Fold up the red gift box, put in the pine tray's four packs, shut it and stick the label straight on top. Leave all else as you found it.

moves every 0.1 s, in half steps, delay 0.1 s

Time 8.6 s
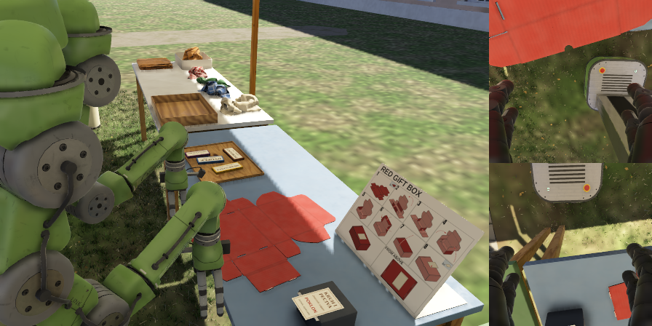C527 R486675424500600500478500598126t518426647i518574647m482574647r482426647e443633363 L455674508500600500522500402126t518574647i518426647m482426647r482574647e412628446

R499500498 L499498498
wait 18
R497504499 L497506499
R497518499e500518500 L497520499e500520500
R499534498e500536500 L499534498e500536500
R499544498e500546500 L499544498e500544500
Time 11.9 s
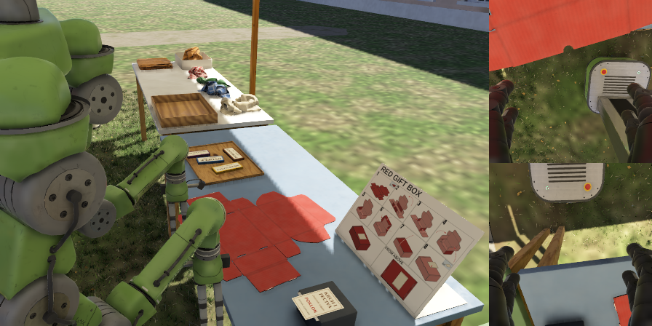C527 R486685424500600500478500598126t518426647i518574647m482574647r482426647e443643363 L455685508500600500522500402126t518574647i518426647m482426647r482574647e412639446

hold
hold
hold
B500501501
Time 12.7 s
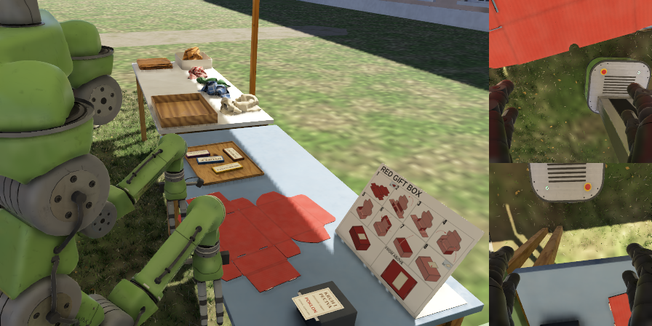C527 R485685428500600501476499597126t518426647i518574647m482574647r482426647e443643367 L453684511500600501524501403126t518574647i518426647m482426647r482574647e411641449

B505544527
B506551531
B506556534
B506558536
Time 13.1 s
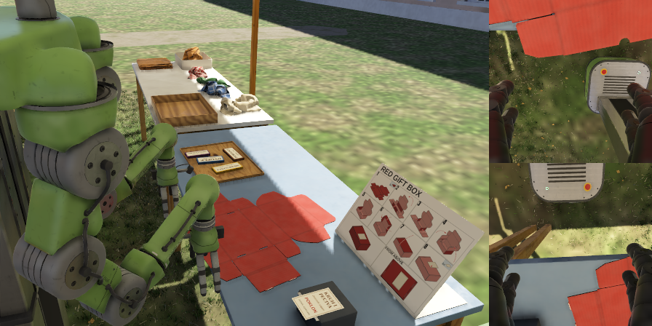C527 R480685455500600500468500595126t518426647i518574647m482574647r482426647e444643387 L441685535500600500532500405126t518574647i518426647m482426647r482574647e406641467

B506559537
B506559536
B505557534
B505552532
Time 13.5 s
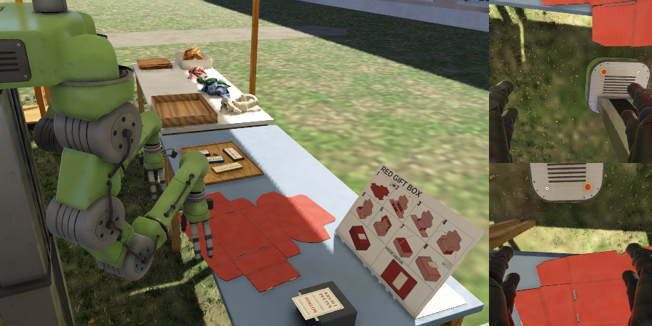C527 R471685487500600500458500591126t518426647i518574647m482574647r482426647e442643416 L423685563500600500542500409126t518574647i518426647m482426647r482574647e395641491

B505545528
B504538523
B503529518
L502496493 B502518512
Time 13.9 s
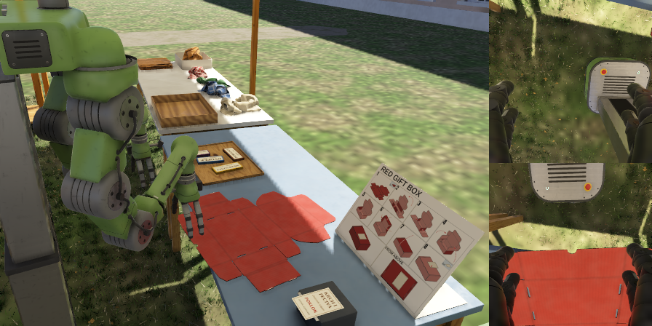C527 R461685510500600499451500587126t518426647i518574647m482574647r482426647e438643438 L408685582500600499549500413126t518574647i518426647m482426647r482574647e385641509

B502508505
hold
hold
hold
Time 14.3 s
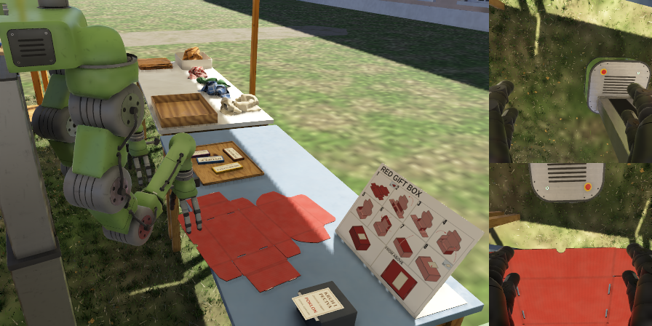C527 R460685514500600500450500587126t518426647i518574647m482574647r482426647e437643443 L405685585500600500550500413126t518574647i518426647m482426647r482574647e382641514

hold
hold
R542494511504484482500t500505500i500495500m500495500r500505500 L506502504500514500500t500495500i500505500m500505500r500495500
R590488521507466461500t500510500i500490500m500490500r500510500 L517502507499528498500t500489500i500511500m500511500r500489500
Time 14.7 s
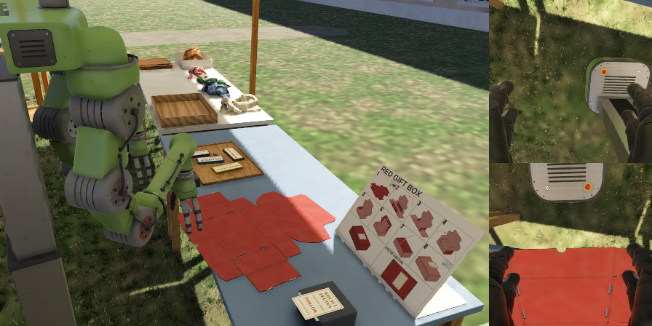C527 R461685514501600500449500586126t518426647i518574647m482574647r482426647e437643443 L405685585500600500549500413126t518574647i518426647m482426647r482574647e383641514

R621478531507454449500t500511500i500489500m500489500r500511500 L525500506499536498500t500488500i500512500m500512500r500488500
R634464537506446440500t500510500i500489500m500489500r500511500 L528500507499540498500t500490500i500511500m500511500r500489500
R640444541501440432500t500507500i500489500m500489500r500511500 L531502508499546498500t500493500i500511500m500511500r500489500
R639424546496436423500t500506500i500489500m500489500r500511500 L531502510499550498500t500495500i500511500m500511500r500489500
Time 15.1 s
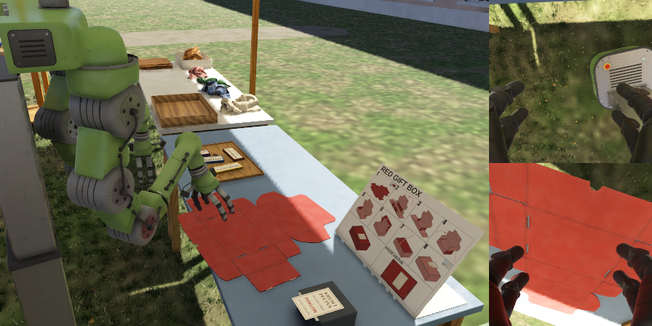C527 R488680521536593511426521564105t518440647i518560647m482560647r482440647e438644446 L411685587501600499523499403104t518560647i518440647m482440647r482560647e383641517

R631408545488436419500t500505500i500489500m500489500r500511500 L533500509499550498500t500495500i500511500m500511500r500489500
R617396543481440418500t500506500i500489500m500489500r500511500 L535500509499552496500t500494500i500511499m500511499r500489499
R601386538474446416500t500507499i500489495m500489495r500511495 L536500506499552496500t500493500i500511495m500511495r500489495
R587380535469450413500t500508500i500489491m500489491r500511491 L536500506501552497500t500492500i500512490m500512490r500488490
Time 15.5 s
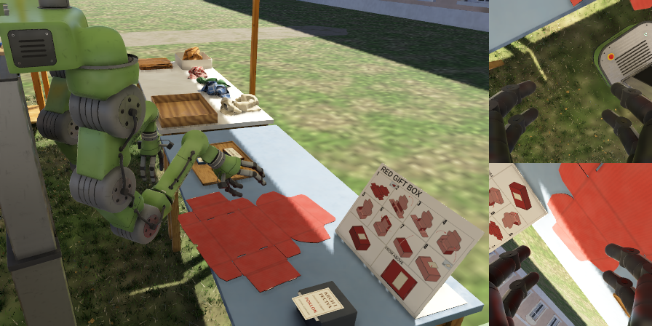C527 R516659532572563527431568524084t518447647i518547647m482547647r482453647e439645448 L418686589502600498485498401083t518553647i518454646m482454646r482546646e385642522

R569372533464456411500t500509499i500488485m500488485r500512485 L537500504501552497500t500491499i500513485m500513485r500487485
R552368532461460410500t500509496i500490488m500490488r500510488e500500500 L537498504499552496500t500491495i500509488m500509488r500491488e512510523
R534366535461466410500t500509492i500496493m500496493r500504493 L537498502499552496500t500491491i500503493m500503493r500497493
R517370534459470408500t500509489i500498497m500498497r500502497 L537498502499552496500t500491489i500501498m500501498r500499498
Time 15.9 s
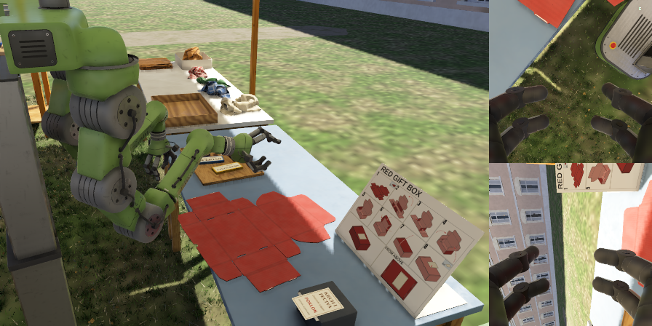C527 R530632539588521541483597485058t518458644i518532632m482532632r482468632e441644449 L426686590502600497449498414057t518542644i518469632m482469632r482531632e388644527

R495374540459470408500t500510490i500501500m500501500r500500499 L536498500499550496500t500490490i500501499m500501499r500499499
R478386544457472409500t500511497i500491496m500491496r500509496 L538496499501550496500t500490498i500510497m500510497r500490497
R461404550455472410500t500497502i500499500m500499500r500501500 L539496497501552496500t500503503i500501500m500501500r500499500
R449426552455472414500t500498499 L537496497501550496500t500502500
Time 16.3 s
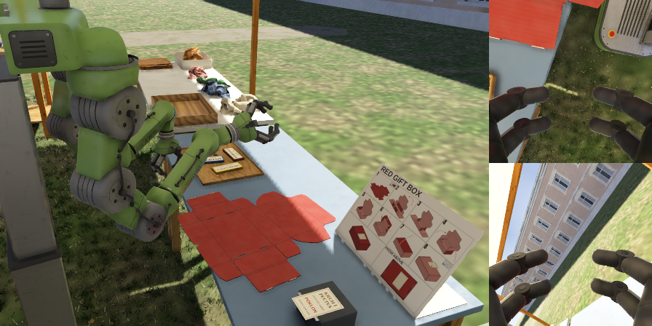C527 R528606550579482559548577459042t518470635i518528630m482528630r482472629e442644450 L435686591503600495420500439041t518530635i518473629m482473629r482527629e391644532

R449456542461476431500t500502496i500496499m500496499r500503499 L531496497501540496500t500498496i500501500m500501500r500499500
R456480531469480449500t500512494i500485494m500485494r500515494 L522496496499530498500t500497495i500498501m500498501r500502501
R462492524475484460500t500502497i500501500m500501500r500499500 L517496494499524498500t500498496
R463494522476484462500t500498498i500507502m500507502r500494502 L517496494499524498500
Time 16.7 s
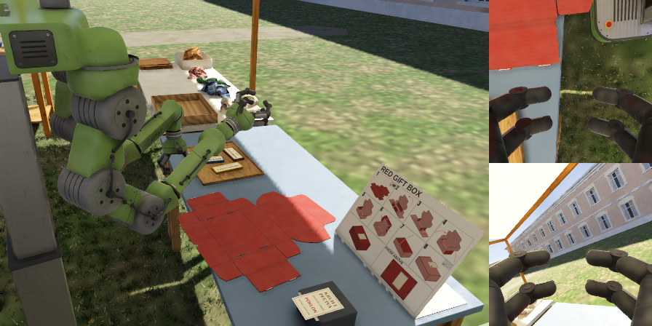C527 R518598559557470576581535453031t518474632i518521627m482521627r482479627e442637449 L441685590503600494407501464042t518530632i518472630m482472630r482528630e394644535

R454512527464480453500 L523496494501532497500
R440538534449476440500e497414491 L532494495501542496500i500499500m500499500r500501500
R437568531438472433500e501452496 L538494493501548496500
R444592522429472432500e504476499 L539494490501550496500
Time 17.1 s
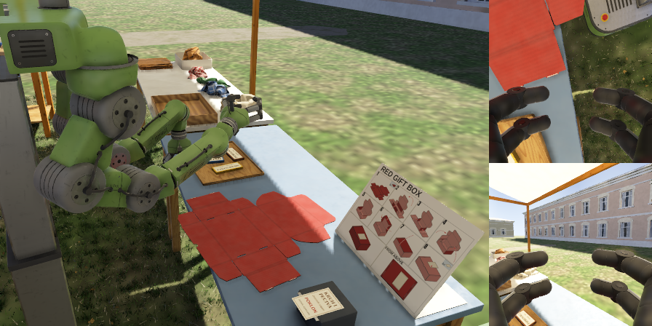C527 R507603566535478591592489462044t518470630i518530631m482530631r482470630e441620446 L447685589504600493401503489044t518530631i518470631m482470631r482530631e396644537

R458614507425472433500e504494499 L538494488501550496500
R470622487426472435500e504516501 L538494487500552494500e519492512
R480626469427472437500e504532501 L538492487498552494500e508490506
R490624453425470438500e505532502 L539490484500552494500e510490505
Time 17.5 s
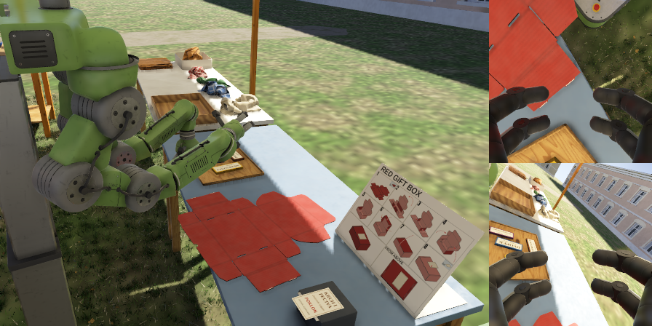C527 R498628567514517597577436500045t518470630i518531631m482531631r482470630e441619446 L455684587504600491404506527045t518530631i518470631m482470631r482530631e401643539

R495624434425464440500e505516502 L538492482501552496500
R503616418426458441500e505500502 L538492482501552496500e515494505
R502608404426452448500e505494502 L538490482498550494500e524492506
R502598391428446453500e506502504 L538490480498550494500e524488506
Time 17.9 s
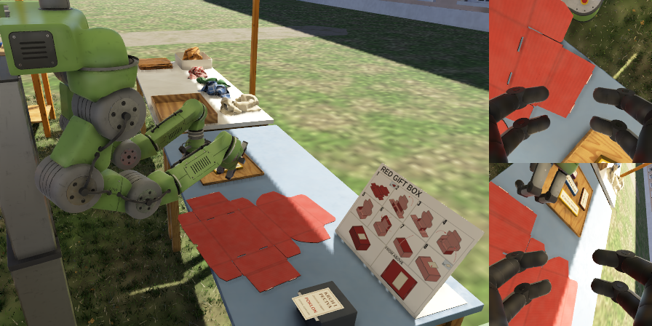C527 R498655552508561579536425555045t518470630i518531631m482531631r482470630e441623445 L464682584504599490422509561045t518530631i518470631m482470631r482530631e405641541

R501586377428440460500e506502504 L538490480500550494500
R503574365427436467500e506496504 L535490479500548494500
R502558363431438478500e508492504 L531490478500544494500
R502540368438444486500e508502504 L527492480501540496500e515488499
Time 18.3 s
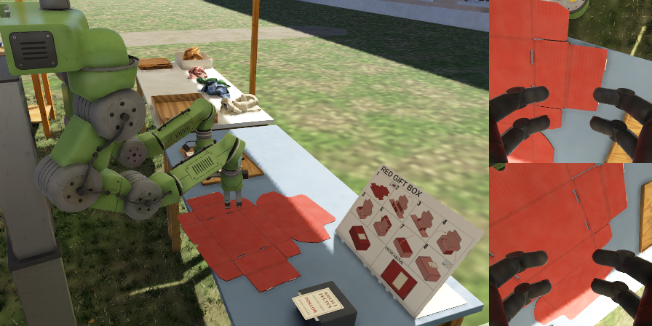C527 R498674524503592540485461591045t518470630i518531631m482531631r482470630e442623445 L472681579504599488449513585045t518530631i518470631m482470631r482530631e410639542

R502524380444450492500e506502504 L524492483501536496500
R504512392450456497500e506494504 L520492484501532496500
R505504424464470500500e506494504 L513494489499522496500
R501500466484486502500 L506496494
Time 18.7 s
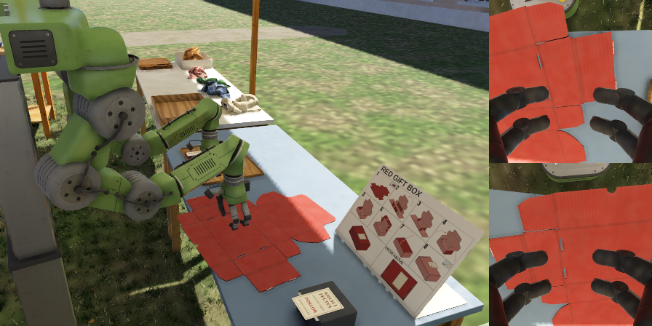C527 R500679499501600504453497588045t518470630i518531631m482531631r482470630e442623444 L477679576503599487472513595045t518530631i518470631m482470631r482530631e413638542

hold
R496500501 L497500499
hold
hold
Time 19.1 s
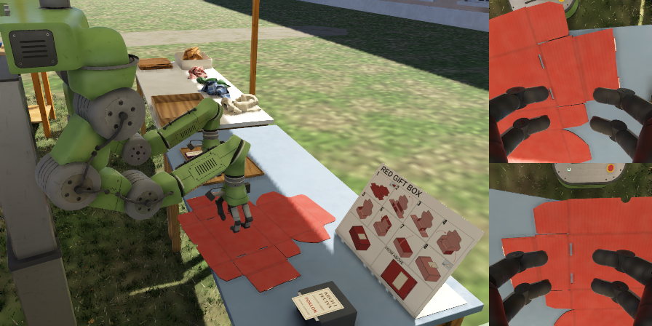C527 R500679496500600500450500587045t518470630i518531631m482531631r482470630e442623445 L477679576503599486474514596045t518530631i518470631m482470631r482530631e413637542

hold
R497498499 L497496497
hold
hold
R499502503 L503502501502498499500
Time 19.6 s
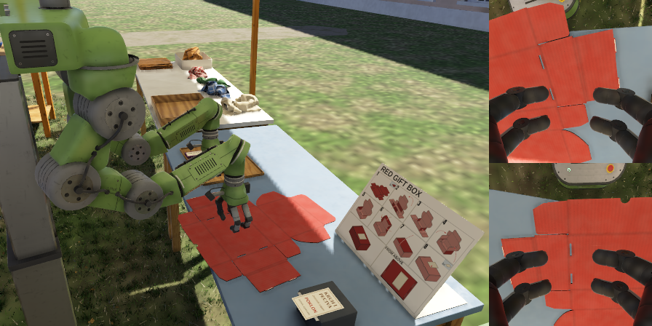C527 R499679496500600500450500587045t518470630i518531631m482531631r482470630e442623445 L477679575503599486474514596045t518530631i518470631m482470631r482530631e413637542

R510522522t500496504i500505505m500505505r500494505 L522524513501478497500
R522544545t500492510i500511513m500511513r500488513 L545548526500458494500
R535562564t500488515i500512515m500512515r500488515 L563564539499444492500
R541570574i500509511m500509511r500491511 L569570545501436491500
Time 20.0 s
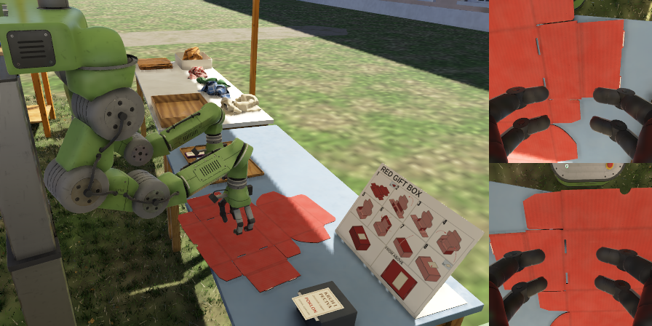C527 R503685503499600500450500587059t518464637i518539639m482539639r482461639e446624448 L483686579508599487456515589045t518530631i518470631m482470631r482530631e415639544

R541574579501500497500 L571574545503432490500
R540574575 L568572542504432488500
R532570561 L565566539504436488500
R523564547t500499500 L554554534503446490500
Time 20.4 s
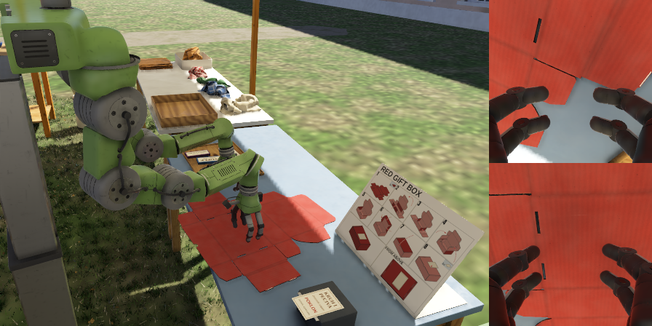C527 R512701519499600499450501587072t518457646i518545647m482545647r482455647e458627462 L499702589518598494421518558045t518530631i518470631m482470631r482530631e422637549

R514554527t500499500 L532532518502468493500
R507542513 L510510505502488495500
R501524502
Rr500501500 L499498496502498499500
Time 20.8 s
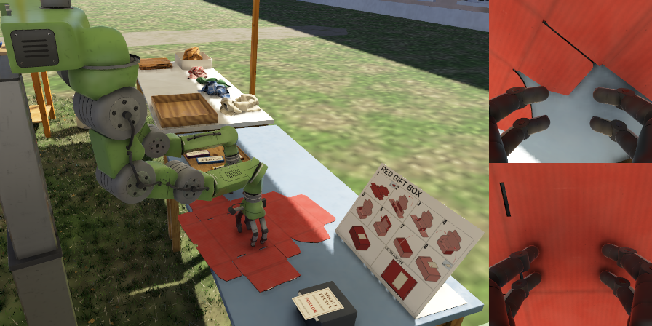C527 R515710525500600500450500587072t518456646i518544646m482544646r482454646e464628469 L505708593522598499412521542045t518530631i518470631m482470631r482530631e427634551

R496518495 L502500499
hold
hold
Rr500503501
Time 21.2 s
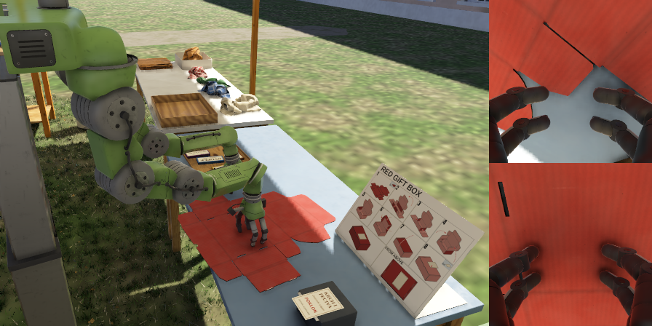C527 R515710525500600501450499587072t518456646i518544646m482544647r482454646e464628470 L505708592522598499411520541045t518530631i518470631m482470631r482530631e428634551

L500500500
Rm500501500 L503500501
hold
Rr500504501
hold
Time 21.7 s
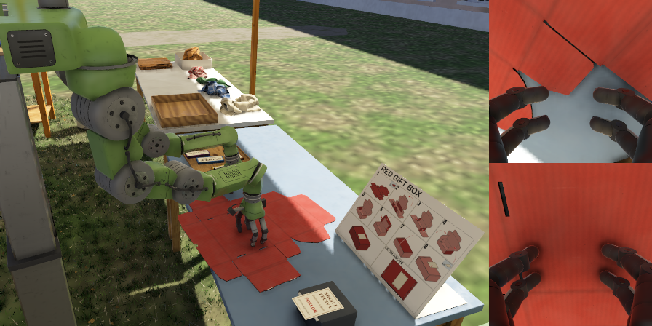C527 R515710525501600501450500587072t518456646i518544646m482544646r482454646e464628470 L505708593522598499411520541045t518530631i518470631m482470631r482530631e428634551

hold
Ri500502501 L503518490
R496518495498500501500r500505501 L507534483
L507532485
L506520494
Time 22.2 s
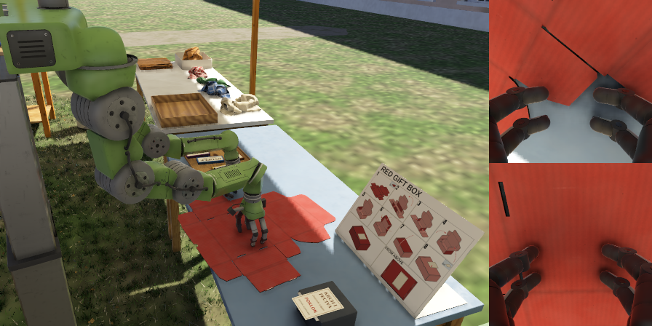C527 R515710525501600501450500587072t518456646i518544646m482544646r482455646e464628470 L506712591522598499411520541045t518530631i518470631m482470631r482530631e429634551

L506512492
Rr500505501 L506506487499500498500
L506506487
Rr500506501 L504508488
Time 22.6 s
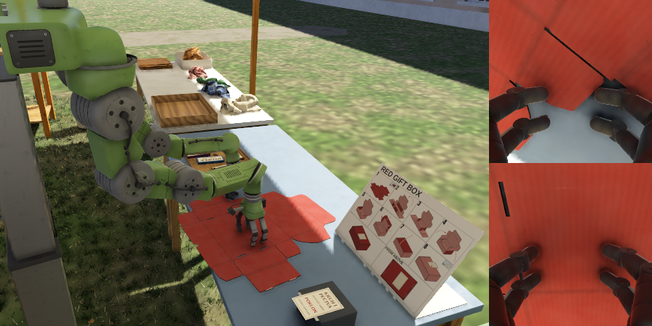C527 R515710525501600501450500587072t518456646i518544646m482544646r482454647e464628470 L507713590522597500411520542046t518532630i518470631m482470631r482530631e430634551

L502506489
L502504489t500496502
Rm500502501r500507501 L502504489t500496501
L502502489t500495501
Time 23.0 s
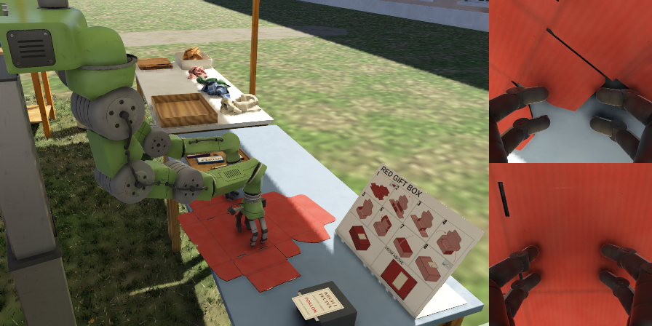C527 R515710525501600500450500587071t518456646i518544646m482544646r482454647e464628470 L507713589522598499412520542048t518534631i518470631m482470631r482530631e430634551

Ri500503502r500508501 L502496489t501494500
L502488489t501493500
L504474486t501492498
Rr500508500 L507462483t500490497
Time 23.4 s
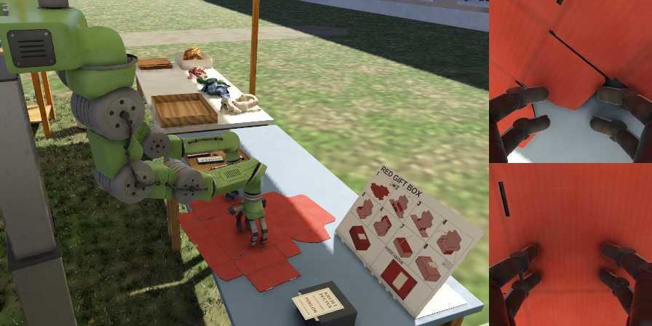C527 R515710525501600501450500587072t518456646i518544647m482544647r482455647e464628470 L507711589522597499412520542049t519535633i518470631m482470631r482530631e429634550

Ri500504501 L512460479t500489496
L514466474t500489496
Rr500507500 L516472473t500492497
Rm500502499 L511474483t500503500
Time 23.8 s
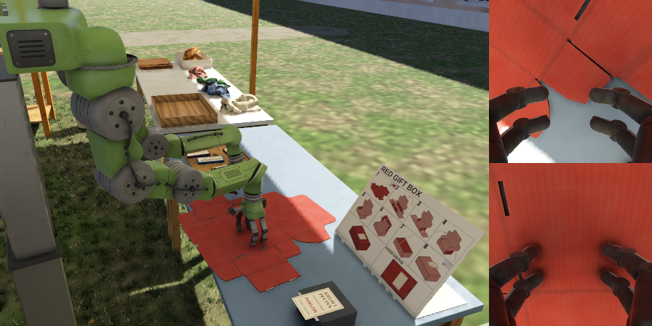C527 R515710525500600501450499586073t518456646i518545647m482545647r482458647e464628470 L509703585523597499412521542039t519525630i518470631m482470631r482530631e428635548

Rr500504500 L495494510t500505501
Ri500502500m500500499 L480520535t500505501
Ri500501500m500499500r500503501 L476548540
Rm500498500r500502501 L483562529
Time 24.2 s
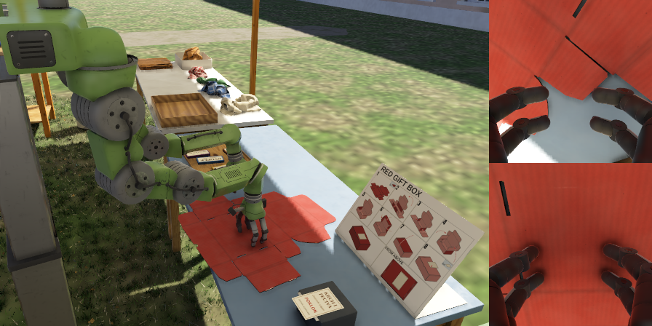C527 R515710525500600501450499586074t518456646i518546647m482546646r482458646e465628470 L508704588523597499411521541044t519530630i518470631m482470631r482530631e428635549

Ri500501501 L489546517
L498518505
Rr500502501
hold
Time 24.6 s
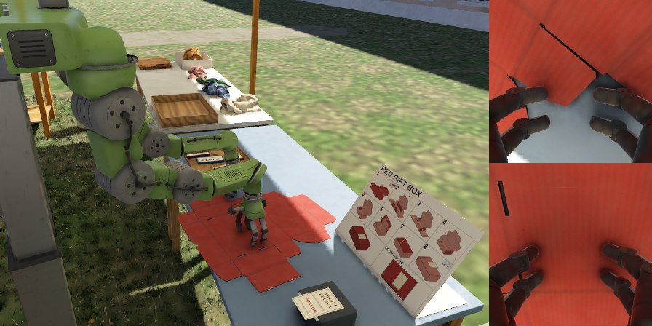C527 R515710525501600500450500586073t518456646i518545646m482545646r482457646e464628470 L506712591523597499411521541044t519530630i518470631m482470631r482530631e428634551

hold
L503500497
Rr500501501 L506504494
L506510492
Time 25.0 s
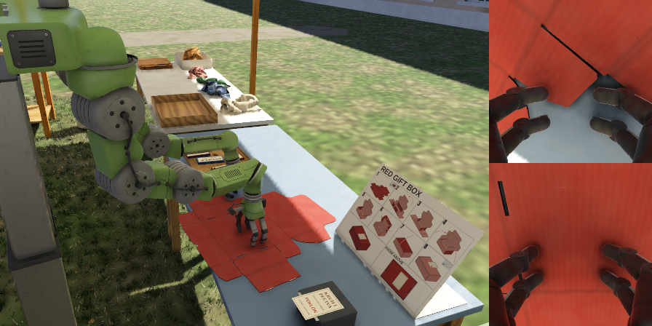C527 R515710525501600500450500586072t518456646i518544646m482545646r482457646e464628470 L506712591523597499411521541044t519530630i518470631m482470631r482530631e428634551

L504514492
Rr500501501 L503512490
L504506488
Rr500500501 L504506488
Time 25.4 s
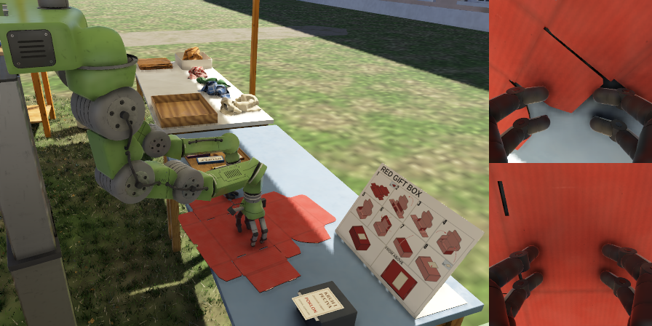C527 R515710525501600501450500586072t518456646i518544646m482545646r482457646e464628470 L507713590523597499411521541045t518530630i518470631m482470631r482530631e429634551

Ri500502502 L505506490500500500500
L503504490
Lt500498502
L501502491t500497501
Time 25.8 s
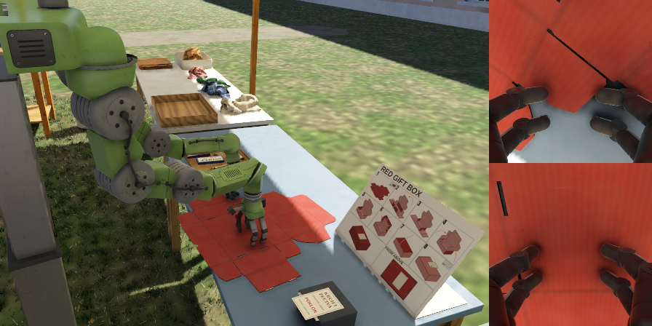C527 R515710525500600501450500586071t518456646i518543647m482545646r482456647e464628470 L508713589522597500412520542047t518533630i518470631m482470631r482530631e430634550

Ri500504501 L501500491t500496501
L501496491t500495500
L501486491t500494499
Ri500504501 L504472488
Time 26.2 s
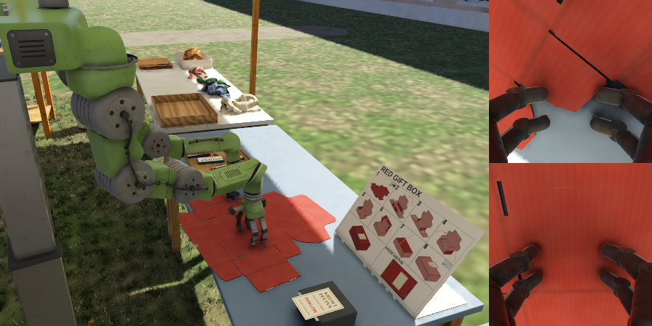C527 R515710525500600501450500586071t518456646i518543647m482545646r482456647e464628470 L508712589522597500412520542048t518534632i518470631m482470631r482530631e430634550

Rr500500501 L507462483t500493498
Ri500505501 L510462480
L511468477t501493498
L514472474t501493498
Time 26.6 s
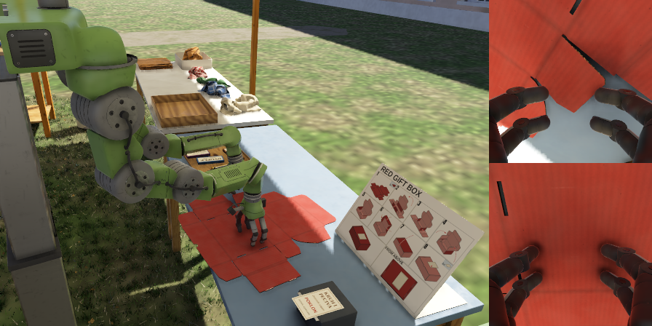C527 R515710525500600501450500586071t518456646i518543647m482545646r482456647e464628470 L508704587523597500412521542046t518532631i518470631m482470631r482530631e428634549

L513478476t501494498
L500500500
Ri500506500 L484524527
L479552535
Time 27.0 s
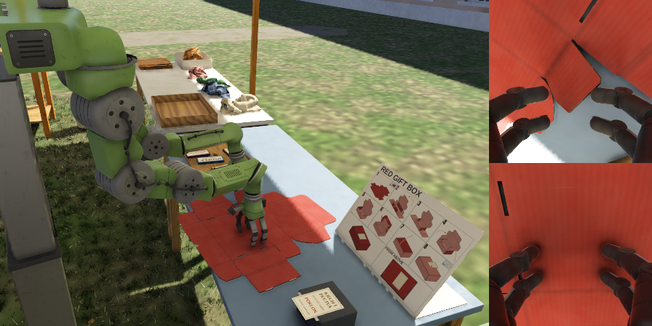C527 R515710525501600501450500586072t518456646i518544647m482545646r482457647e465628470 L509702586522597499412520542041t519527629i518470631m482470631r482530631e429634548

L483564529
Ri500504501r500498500 L489546517t500502501
Rr500497500 Lt499504501
Lt499504501
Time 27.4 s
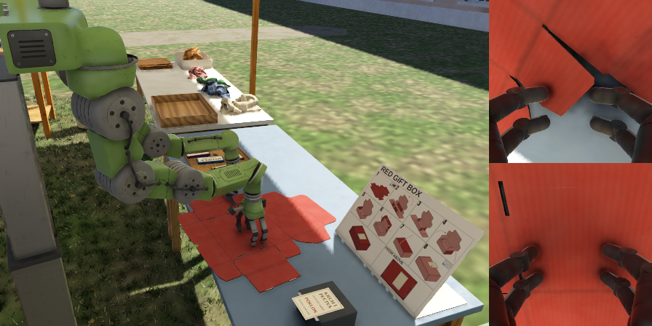C527 R515710525501600500450500586072t518456646i518544646m482544646r482457646e464628470 L506711591523597499412521542041t519527630i518470631m482470631r482530631e429634551

hold
L501502497
Rr500497501 L504508492
L508514487
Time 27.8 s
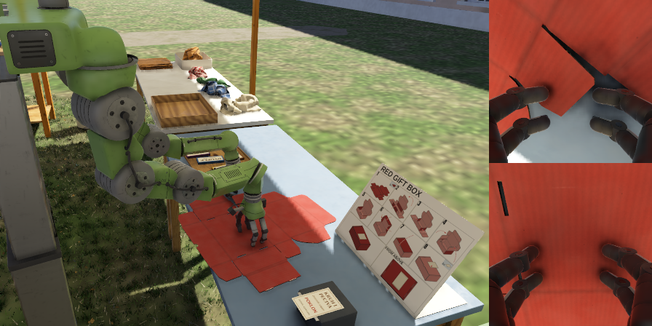C527 R515710525500600501450499586072t518456646i518544646m482544646r482456646e464628470 L506712591523597499411521542044t518530630i518470631m482470631r482530631e428634551

Rm500500501 L513510478
L518498472501500502500
L516488473502506506500t500501501
Rr500497501 L516478473503512509500
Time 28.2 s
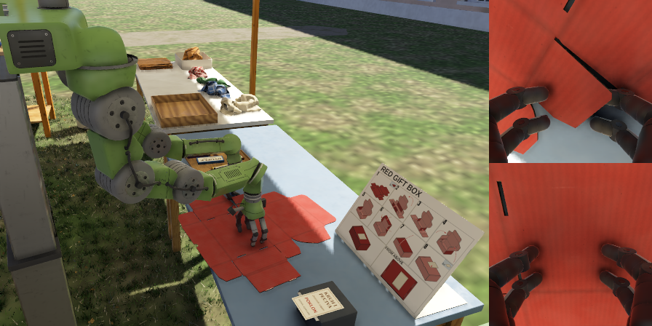C527 R515710525500600501450499586072t518456646i518544646m482544647r482456646e464628470 L509713586521598500411520542044t518530630i518470631m482470631r482530631e430634549

Ri500506501 L516466473503514508500
L515456471501514504500
Rr500496502 L518456466500514500500
L523462458500514500500t500499499
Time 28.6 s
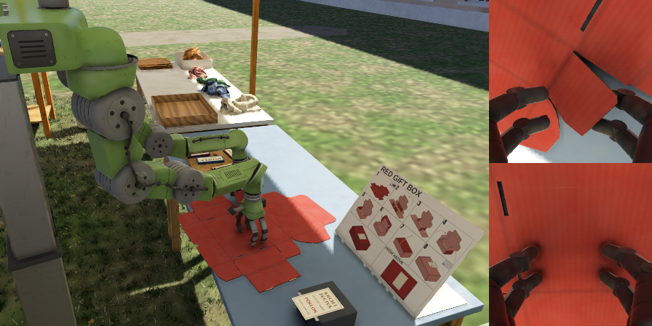C527 R515710525500600501450499586072t518456646i518544647m482544647r482456646e464628470 L512705580518598500415515551045t518531631i518470631m482470631r482530631e433632547

L526472453498514501500
Ri500506501 L527480450498514501500t501499499
Rm500501500 L526496453499510503500t501499499
L522510456499510503500
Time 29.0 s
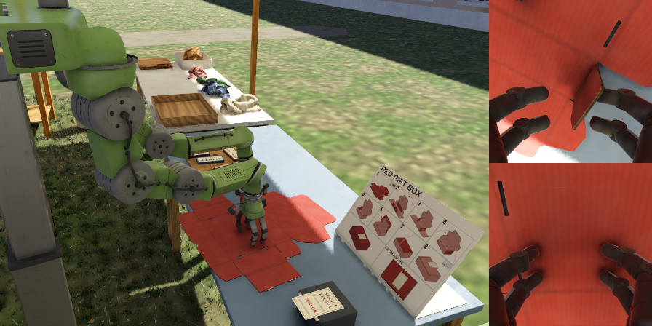C527 R515710525501600501450500586072t518456646i518544647m482544647r482456647e464628470 L517700570518598498421516559045t519531631i518470631m482470631r482530631e435631544

Ri500507501 L516522460497528499500
Rm500501499r500495500 L510532462497548497500
L507536466497552499500
Rm500500499 L506536470498544501500
